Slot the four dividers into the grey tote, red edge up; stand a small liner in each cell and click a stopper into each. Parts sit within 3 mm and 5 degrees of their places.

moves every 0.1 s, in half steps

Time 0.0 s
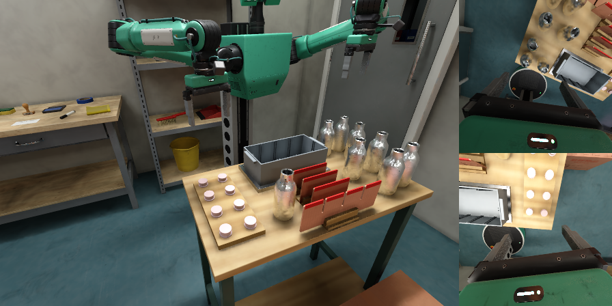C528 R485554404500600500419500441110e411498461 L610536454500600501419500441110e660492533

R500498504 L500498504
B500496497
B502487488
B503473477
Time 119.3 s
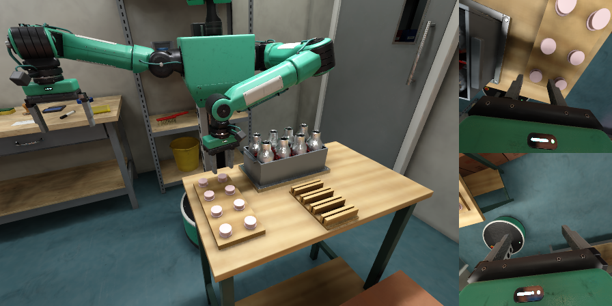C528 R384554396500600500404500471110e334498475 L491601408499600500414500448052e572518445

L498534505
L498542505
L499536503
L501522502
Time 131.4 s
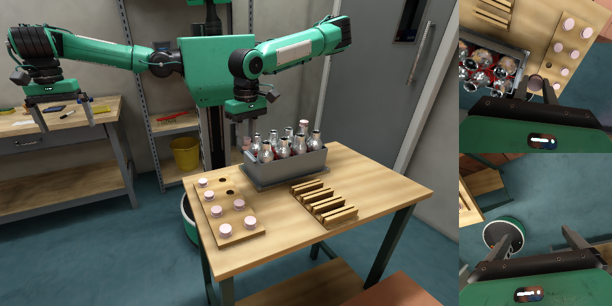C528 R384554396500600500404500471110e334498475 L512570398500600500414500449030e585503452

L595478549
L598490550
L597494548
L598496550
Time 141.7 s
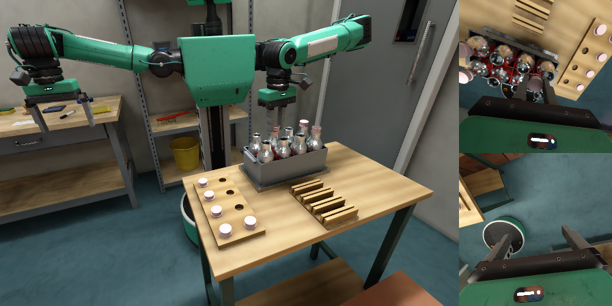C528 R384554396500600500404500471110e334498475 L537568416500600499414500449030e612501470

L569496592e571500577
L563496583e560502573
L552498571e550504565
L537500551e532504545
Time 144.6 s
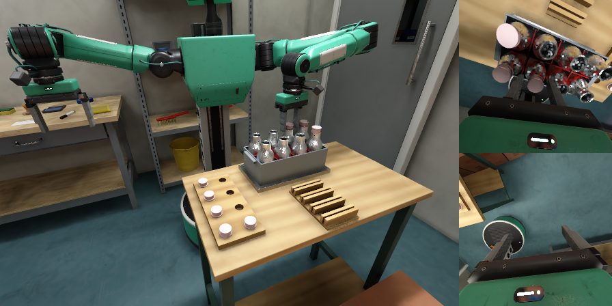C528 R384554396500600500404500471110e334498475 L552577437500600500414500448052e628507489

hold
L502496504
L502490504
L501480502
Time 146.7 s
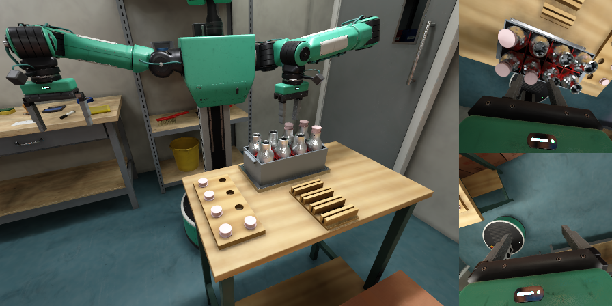C528 R380553398500600499403500475110e333498477 L549569433500600500412500452052e628503485

B523504451
B524504449
B521504456
B513503472
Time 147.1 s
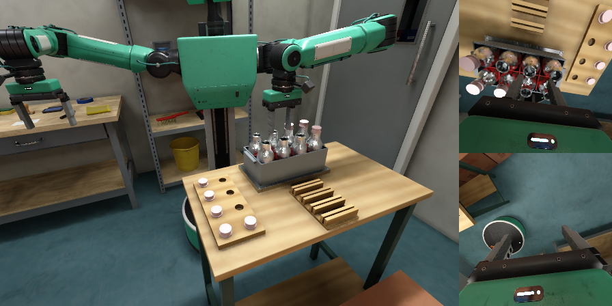C528 R365554403500600500401500488110e329498490 L538570414500600501407500464052e623503456

hold
hold
hold
hold
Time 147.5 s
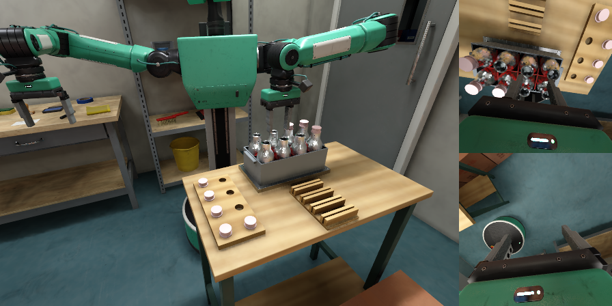C528 R364553405500600499401500489110e329498492 L537569415500600500406500465052e622503453

L501502497
hold
hold
hold
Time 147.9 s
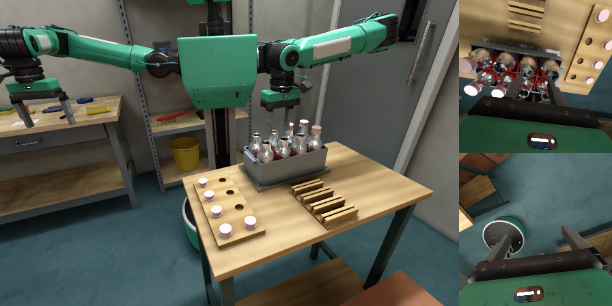C528 R364554405500600499401500489110e329498491 L537569414500600500406500465052e622503453

hold
hold
L488502499
L472504497
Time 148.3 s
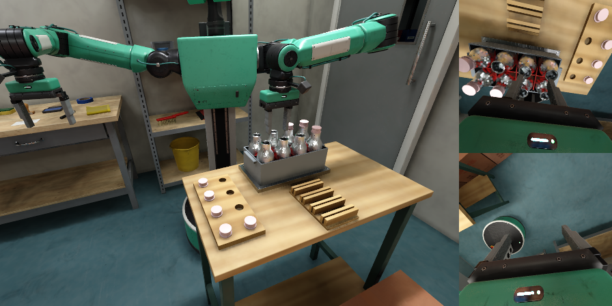C528 R364554405500600499401500489110e329498491 L535570414500600500406500465052e621503452

L447508491
L425512486
L411516484e424498436
L404516483e415500436
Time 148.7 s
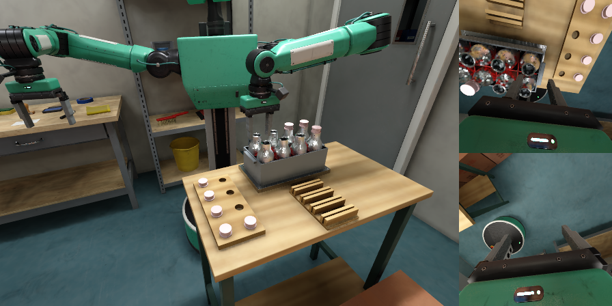C528 R364554404500600500401500489110e329498491 L519573410500600500406500465052e609503441

L402516484e410506438
L402518484e406506444
L401518482
L404522483
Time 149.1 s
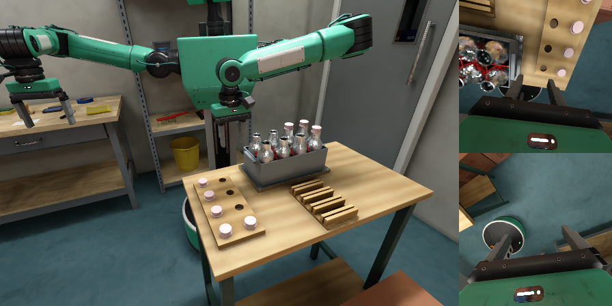C528 R364554405500600499401500489110e329498491 L497577406500600501406500465052e589504429

L407530484
L411540484
L423556485
L437568487498500501500
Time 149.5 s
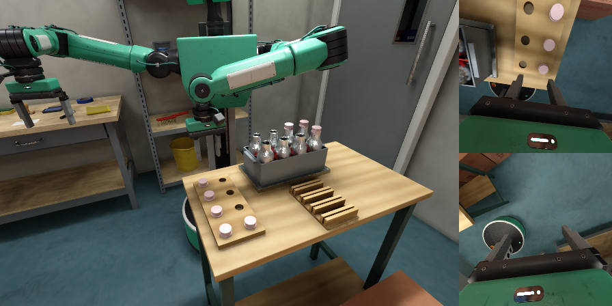C528 R364554405500600499401500489110e329498491 L479587403500600501406500465052e570510421

L457572493
L479564497
L493548499
L498530501
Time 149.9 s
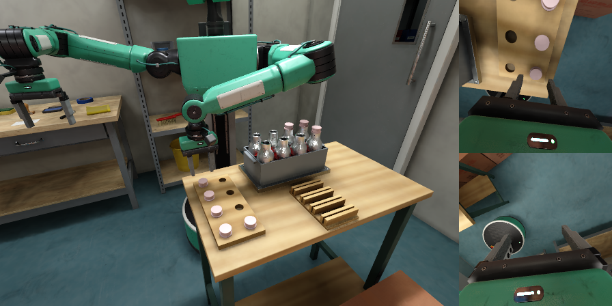C528 R364554405500600499401500489110e329498491 L474600402500600500406500465052e562519419

L501512502
hold
hold
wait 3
L502508504
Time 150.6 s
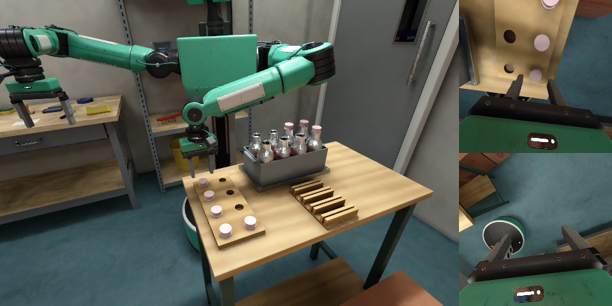C528 R364554405500600499401500489110e329498491 L474601402500600500406500465052e562520419

L501520502
L501534502e490518498
L501542502e486518498
L501534502e490518498
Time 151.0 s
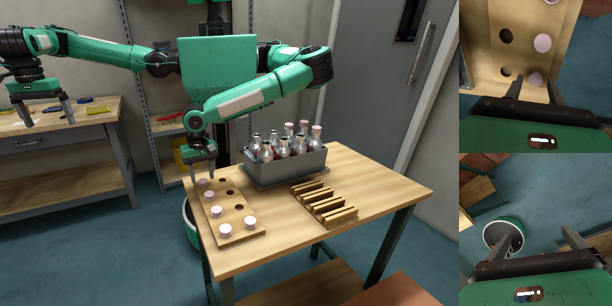C528 R364554405500600499401500489110e329498491 L474608402500600500406500465052e561523419

L502522504
L501508502
hold
hold
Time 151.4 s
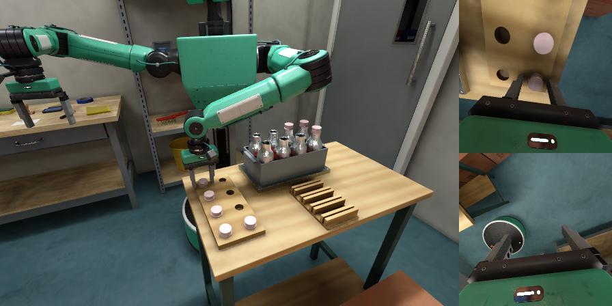C528 R364554405500600499401500489110e329498491 L474611402500600500406500465052e560524419

L503498501500500500460
L503498501500500500460
L501498502500500500460
L502498504500500500490
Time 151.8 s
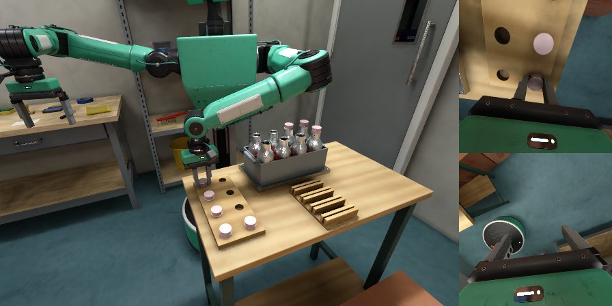C528 R364554405500600499401500489110e329498491 L474611402500600500406500465030e560524419

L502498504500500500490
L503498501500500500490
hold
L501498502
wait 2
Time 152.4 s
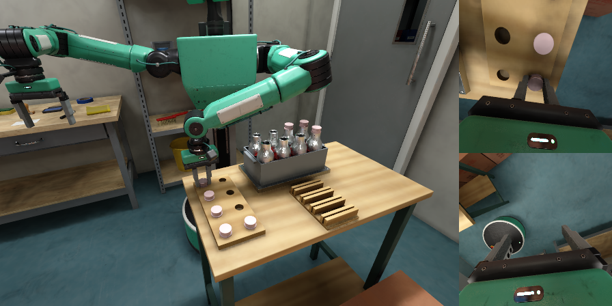C528 R364554405500600499401500489110e329498491 L474611402500600500406500465030e560525419

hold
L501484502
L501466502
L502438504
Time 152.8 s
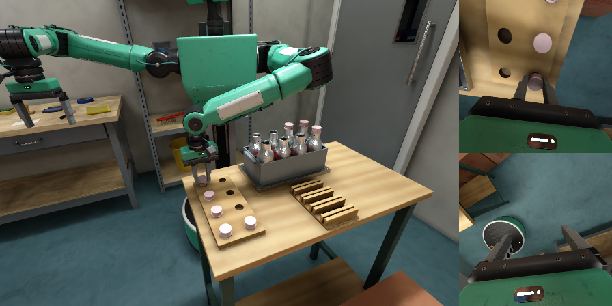C528 R364554405500600499401500489110e329498491 L474606402500600500406500465031e561523419

L503414503
L509398505
L516394506
L534400511
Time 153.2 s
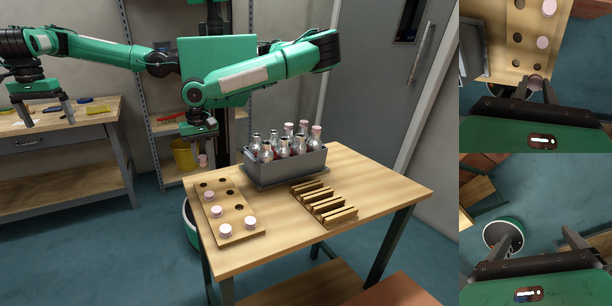C528 R364554405500600499401500489110e329498491 L476585403500600500406500465030e565512420

L552408513500500500500
L573426519
L588444523e580464531
L598464525
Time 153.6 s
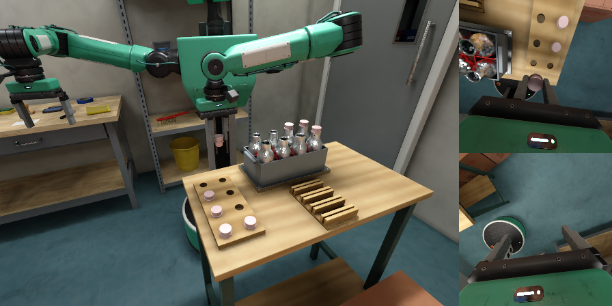C528 R364554405500600499401500489110e329498491 L492571406500600500406500465030e580502426

L604480525
L607490526
L606494528
L606494528e591500559
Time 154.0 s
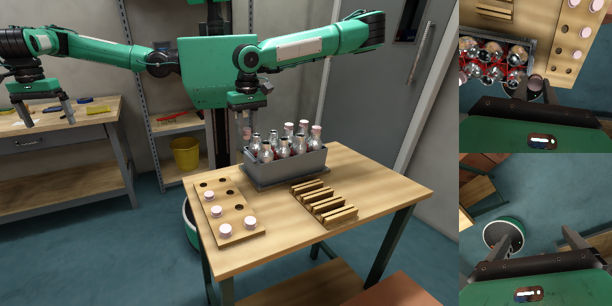C528 R364554405500600499401500489110e329498491 L515569411500600500406500465030e601502436

L606496528e587498565
L605494526
L605494526
L607496526
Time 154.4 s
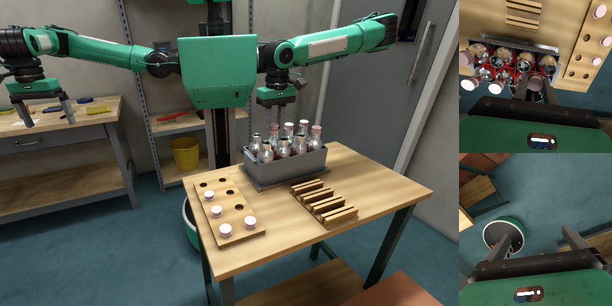C528 R364554405500600499401500489110e329498491 L537568417500600500406500465030e620503451

L605496526
L592496523e560512578
L575496520e546508567
L553496515
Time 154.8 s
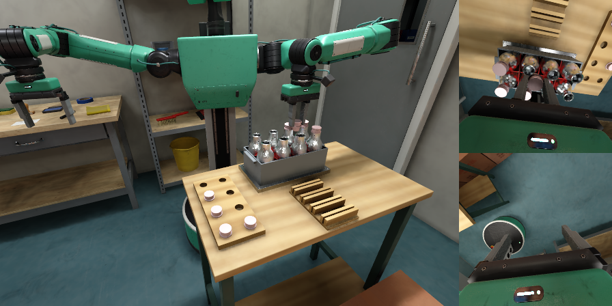C528 R365554405500600499401500489110e329498491 L555567421500600500406500465030e634506468

L534498511
L515498504
L505498502
hold
hold
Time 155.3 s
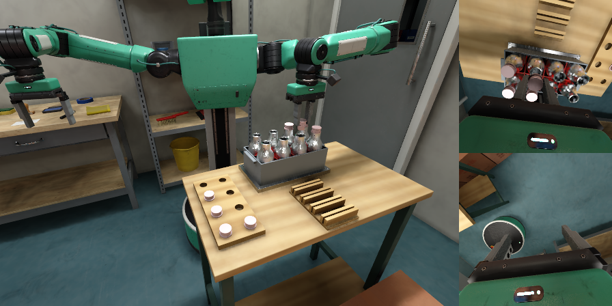C528 R364554405500600499401500489110e329498491 L558567421500600500406500465030e636507472

hold
L502512499
L502526499
L502534499
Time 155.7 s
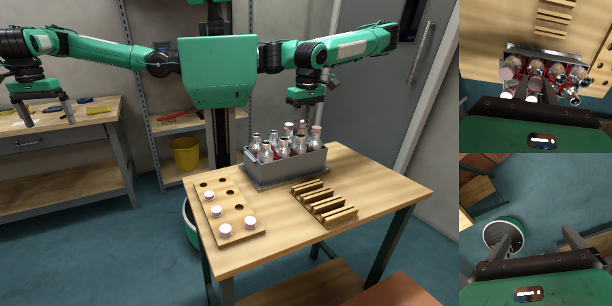C528 R364554405500600499401500489110e329498491 L558571421500600500406500465030e636508472

L502534499
L501532502
L502530504
L501528502
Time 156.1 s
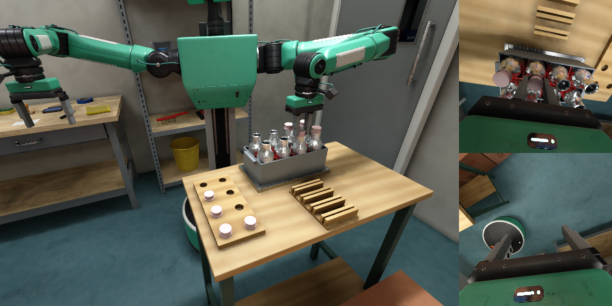C528 R364554405500600499401500489110e329498491 L558576421500600500406500465030e636511471

L501528502
L503530501
L503528503
L503516503e500500500
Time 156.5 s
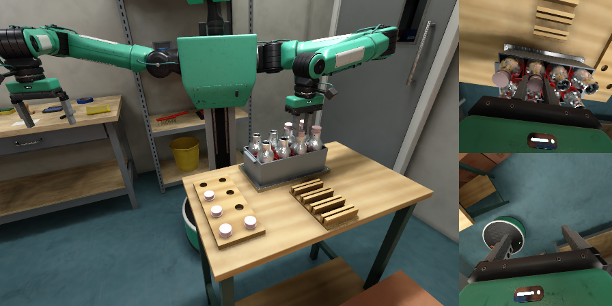C528 R364554405500600499401500489110e329498491 L558576421500600499406500465030e636511471

L503506503
L502502504
hold
hold
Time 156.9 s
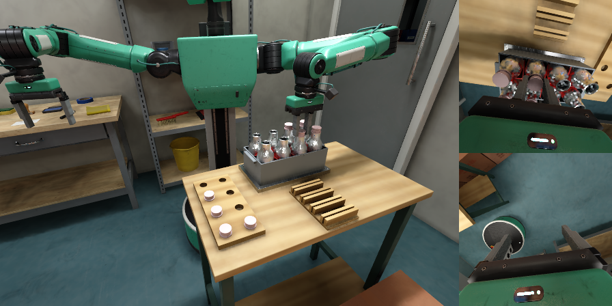C528 R364554405500600499401500489110e329498491 L558576421500600500406500465030e636510471

hold
L502502504501500502522
hold
L501502502500500500500
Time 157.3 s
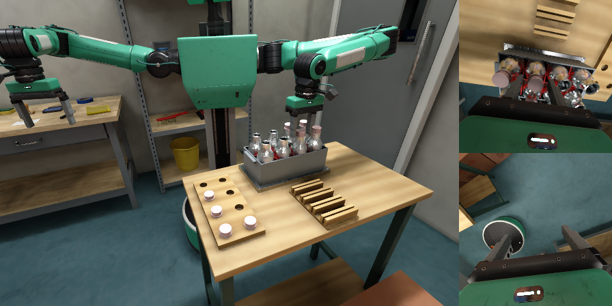C528 R364554405500600499401500489110e329498491 L558577421500600500406500465052e637511471

hold
L501496502
L501482502
L500468500
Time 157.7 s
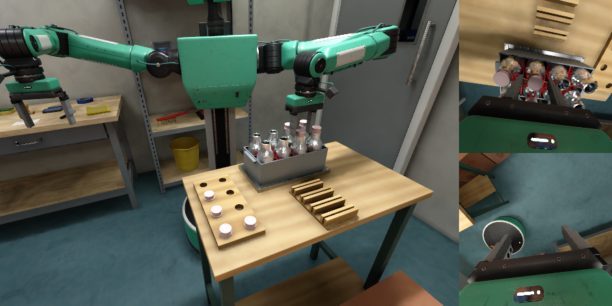C528 R364554405500600499401500489110e329498491 L558575421500600500406500465052e636510471

L489450496
L471442489
L442458474e458466442
L416484462e437470417
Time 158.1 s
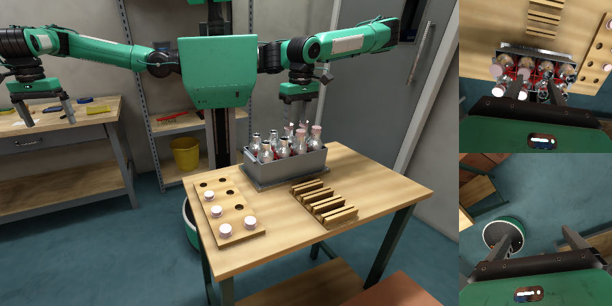C528 R365554405500600499401500489110e329498491 L549565417500600500406500465052e632505465

L404504454e426484406
L402518455e420496409
L403526457e416504413
L403528457e415508420
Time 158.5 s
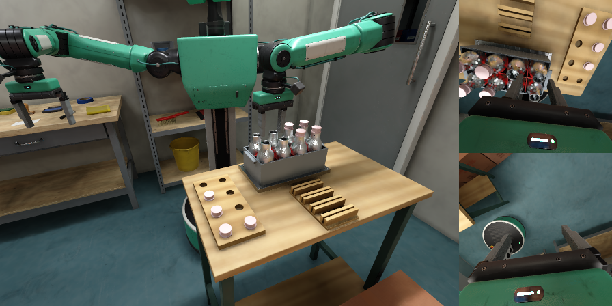C528 R364554404500600499401500489110e329498491 L528570407500600500406500465052e615503446

L405530456e411512427
L407530455e410516434
L404530454e405520438
L405530456e404522445
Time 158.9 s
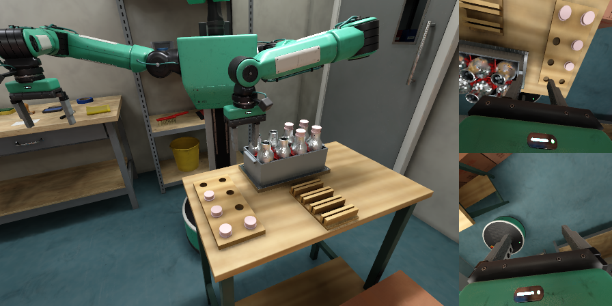C528 R364554405500600499401500489110e329498491 L507576397500600501406500465052e595505431

L407534457e403522452
L410540458
L415552460
L425564462
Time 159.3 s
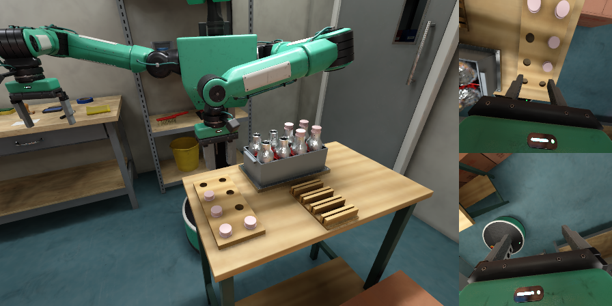C528 R364554405500600499401500489110e329498491 L487586388500600501406500465052e575511422

L445570472
L466570483
L485554491
L497534499
